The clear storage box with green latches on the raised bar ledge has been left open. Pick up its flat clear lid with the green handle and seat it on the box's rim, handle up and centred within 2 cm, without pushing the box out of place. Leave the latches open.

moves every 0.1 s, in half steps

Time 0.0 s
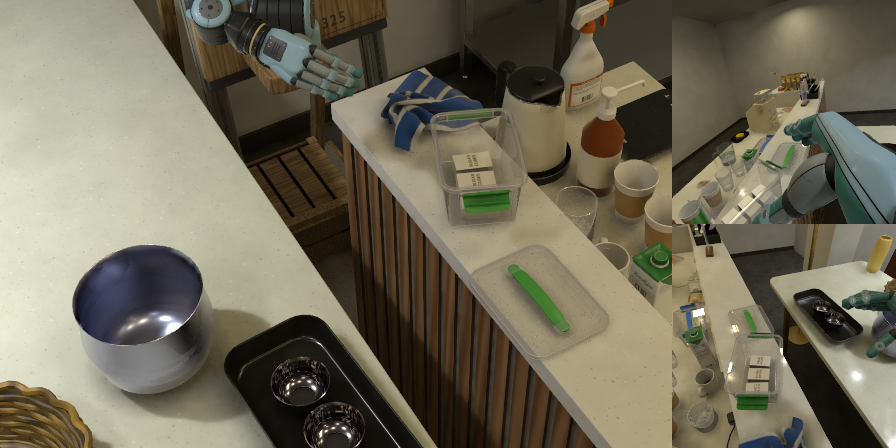C547 R486784609582556511535466413096t515488623i521606624m504606625r487607622l472604602e448733713

R499498503
Rm500498500
R499498503i498500500m500481499r500489501l500498501
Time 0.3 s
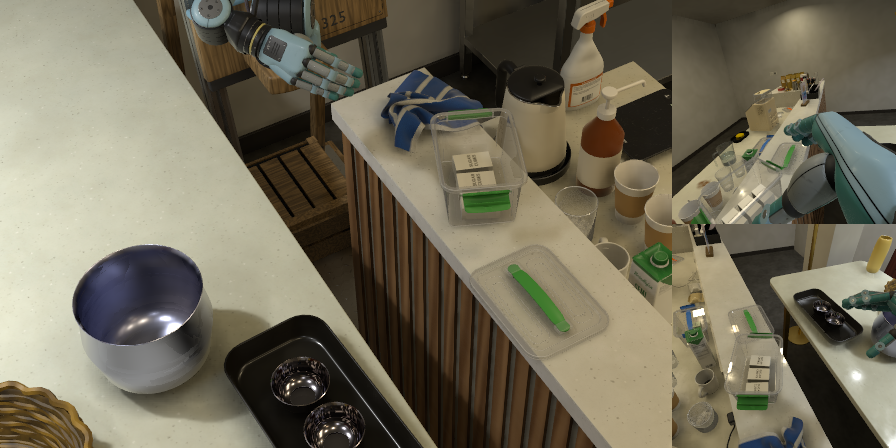C547 R485784609582556511535466413096t515488623i521606624m504605625r487607622l472604602e448733713

Ri496500500m500456485r500458494l502476507
Ri495500500m502444462r502436467l506446496
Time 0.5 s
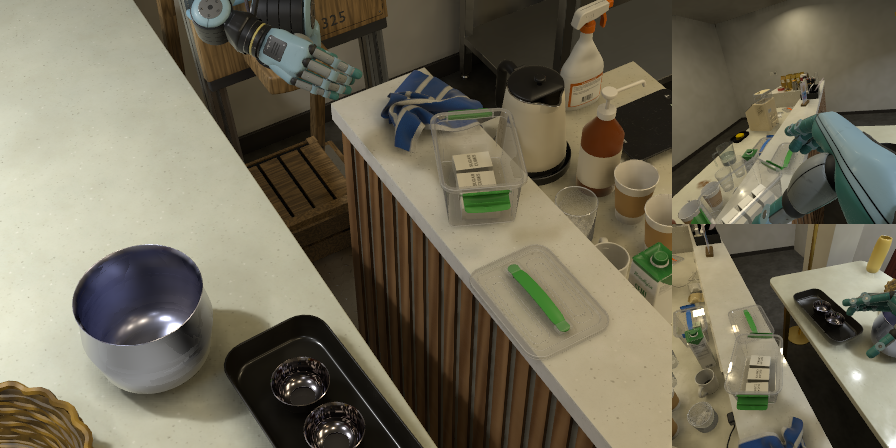C547 R485783609582556511535466413093t515488623i519606624m504586623r487592623l472599605e448733713

R501498502i496500500m502457456r503447447l507438468
Rm502480467r502475452l504460454
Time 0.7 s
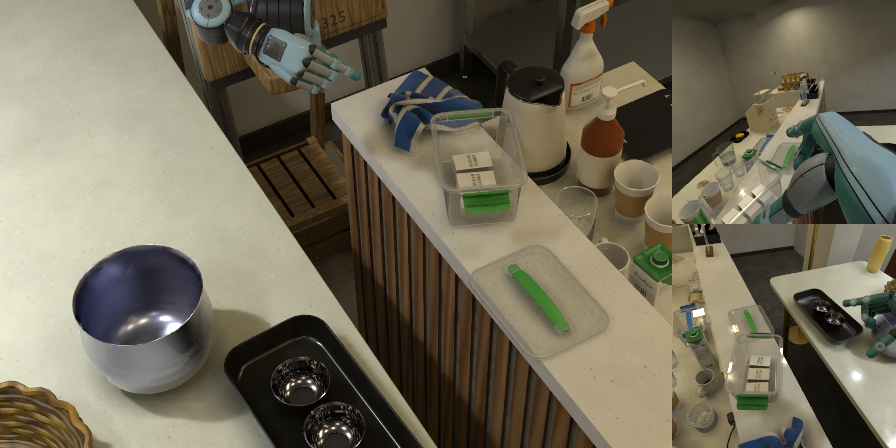C547 R485783609582556511535466413073t515488623i516605624m506546586r490540582l478542588e448733713

Rl502487464
Rm500498493
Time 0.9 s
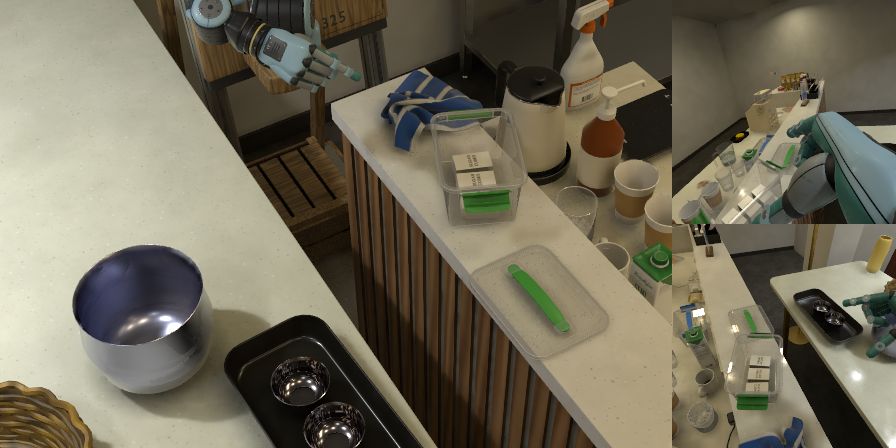C547 R485783609582556511535466413072t515488623i515605624m506543578r490540568l478539564e448733713

Ri500497501m500500495r500500498l501500494
R512502490494498502500t500503501i500492502
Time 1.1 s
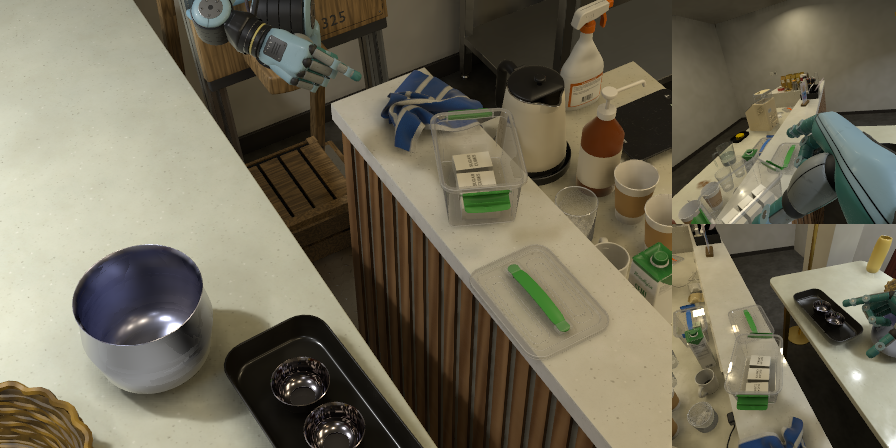C547 R486783609582556511535466413071t515488623i515604624m506543575r490540567l479539562e448733713

R531508470483498504500t500507501i500488501
R553516446473496506500t500510501i500488500
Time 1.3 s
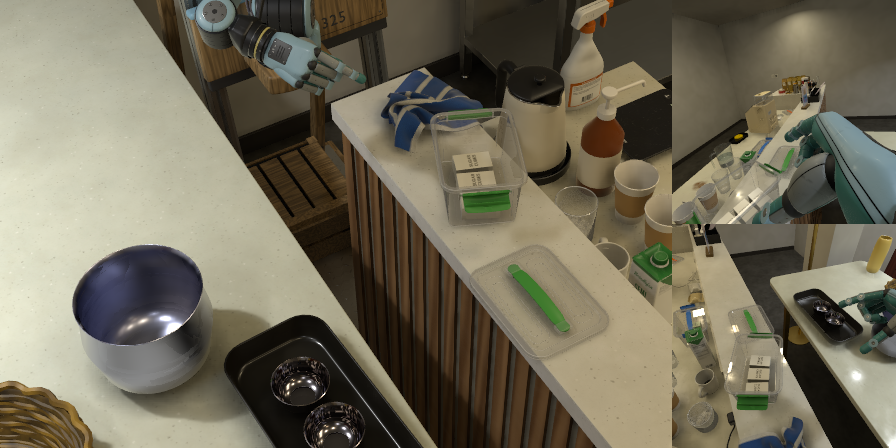C547 R488785605581558509536462415062t515492624i516595626m506543574r490540567l479539560e448733711

R570522431465494509500t500511501i500489494
R580524422462492511500t500510499i500490489
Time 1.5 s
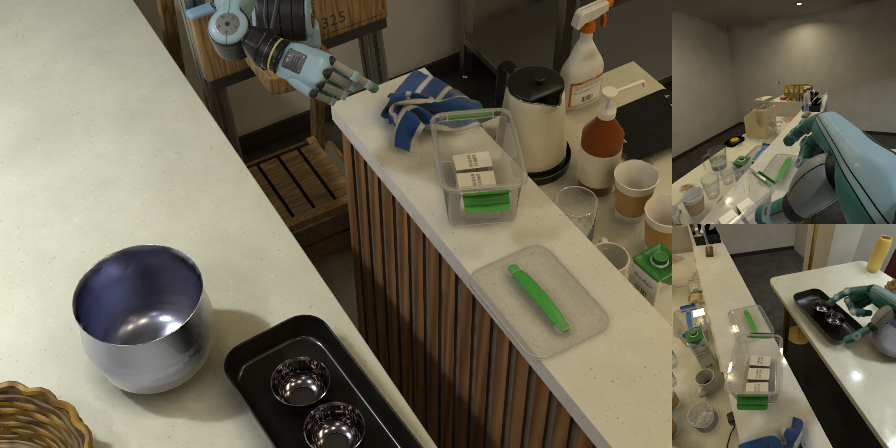C547 R495787598579561504539454421052t515499625i516587623m506543574r490540567l479539560e449735706

R584526417459492510500t500509495i500490485
R586526415457494511500t500511488i500495491
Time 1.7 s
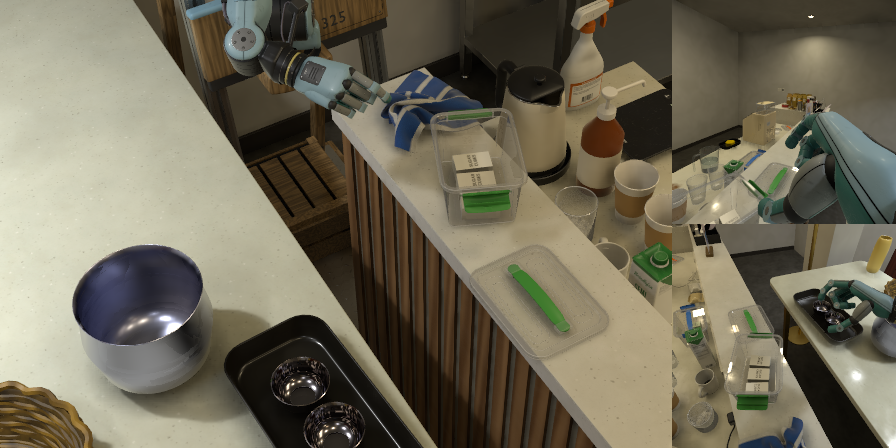C547 R502789591577563499543446428042t515506622i516580612m506543574r490540567l479539560e450736698

R586528415456494510500t500511484i500496493
R584526417456494510500t500508490i499500500
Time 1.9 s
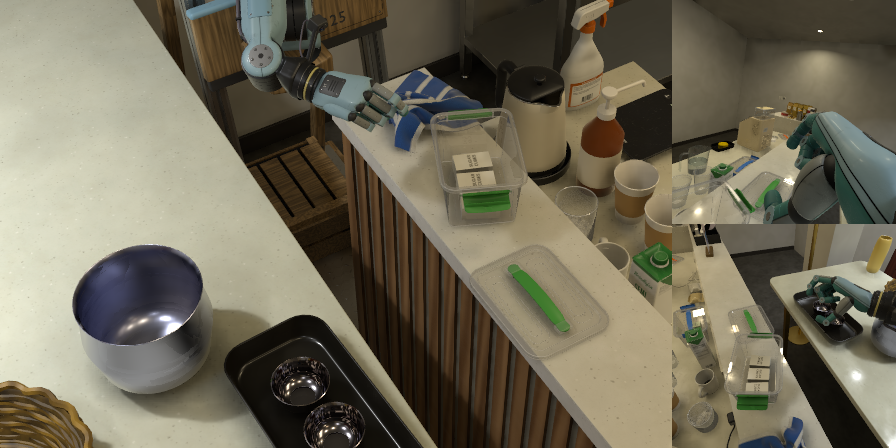C547 R509792583575565492547438437033t516513612i516579610m506543574r490540567l479539560e451739691

R584526417456492510500t500505501i501493496m500500499r500500498l500501498
R583526415459494510500t500499500i501499498m500500501r500500499l500500499
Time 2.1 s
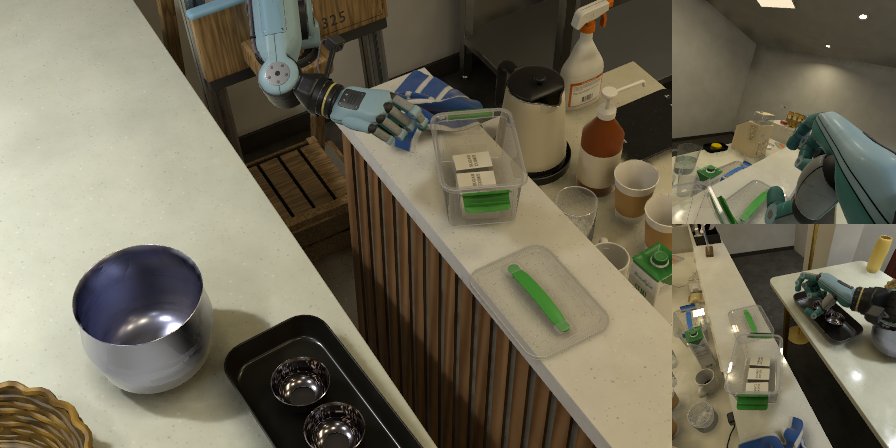C547 R517794575573566485550432447030t516515612i516576609m506543574r490540566l479539559e453742683

R584528417459494510500t500501500i500499500m501500500
R584534417462492511500t501511493i501493498m500500498r500501498l501500499
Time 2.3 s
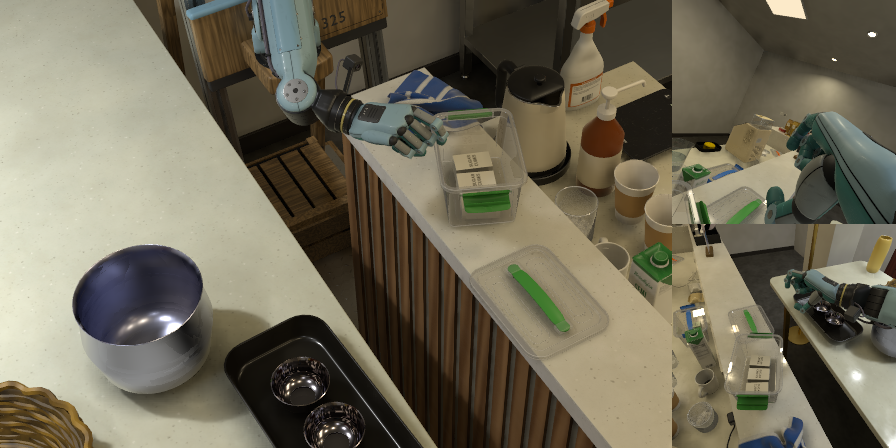C547 R522797568572567480553429454030t516515611i516576608m506543574r490540565l478539559e456747675

R585540421467492512500t500499498i500501500m500501500r500500501l501500500
R584550424474490512500t500499497i500501499m500500501
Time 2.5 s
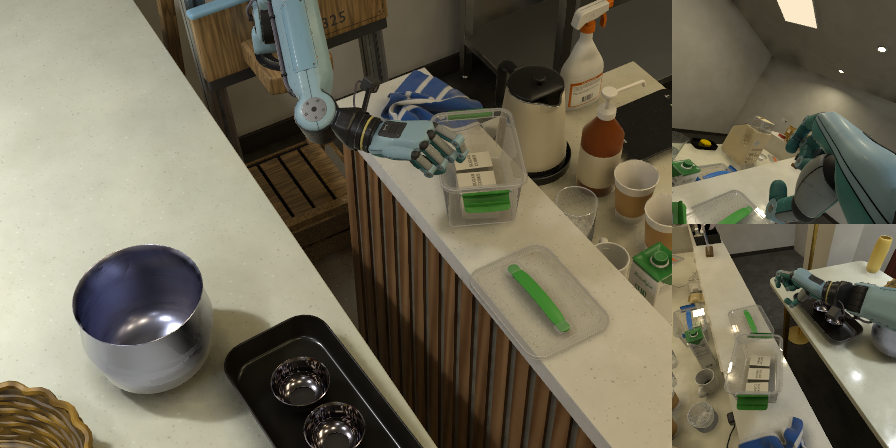C547 R531801559570567475558427465025t516519608i517574607m506544573r490540565l479539559e459752667

R583556429481490515500i499505501l500500501
R582564432488490515500
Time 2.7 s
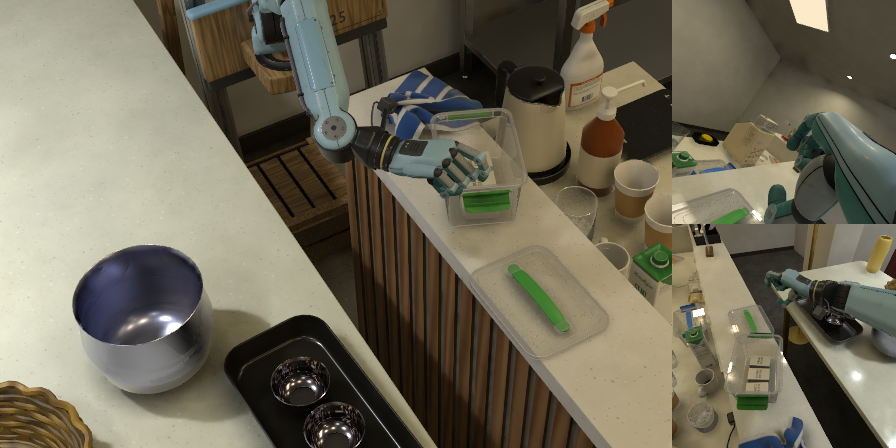C547 R539807552567569474563428471029t516516607i516577608m506544574r490540566l479539559e463758660

R581570438495490518500t500500499i500501500
R578578444500490519500
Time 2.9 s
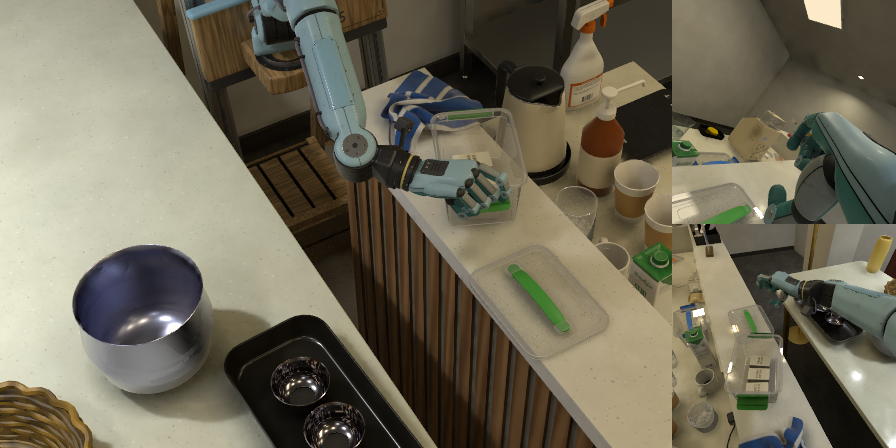C547 R546813547564572475567431474029t516516607i516577608m506543575r490540566l479539560e467766653

R575582446506490520500
R569586452507490522500
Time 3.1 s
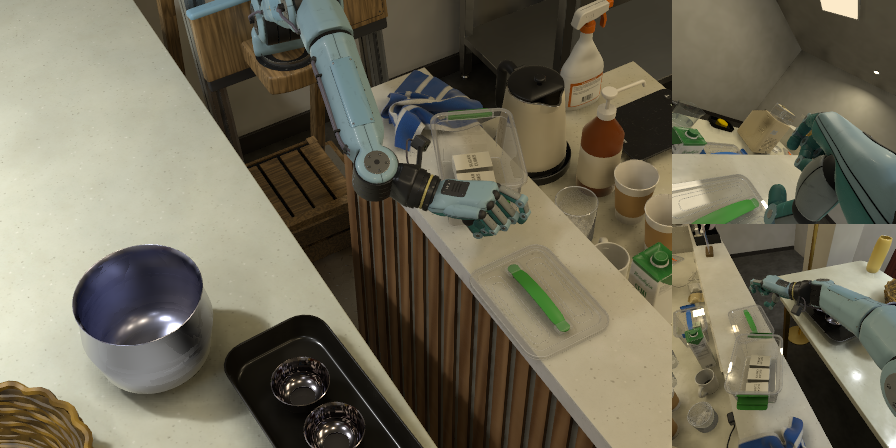C547 R552821542560577479573436475029t516517607i516577608m506543575r490540566l479539560e472775647

R564592458509492525500
R554592469507494526500
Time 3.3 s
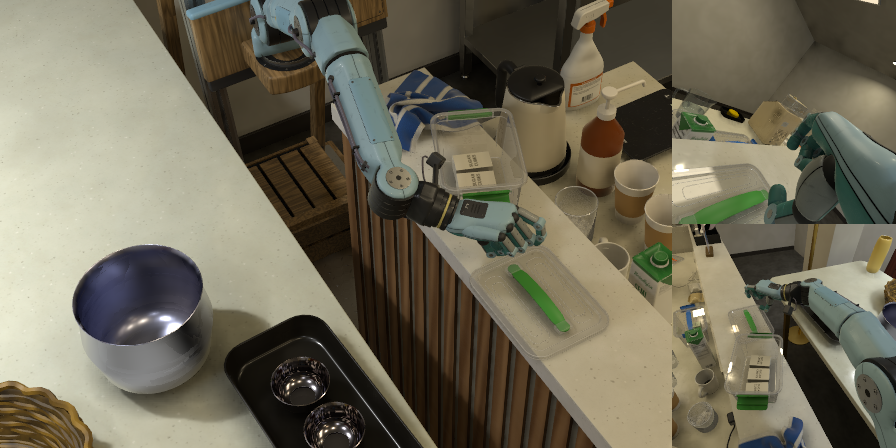C547 R557830538555582483578443475029t516517607i516577608m506543575r490540566l479539560e478785641

R542586480507494526500
R531574489506496524500
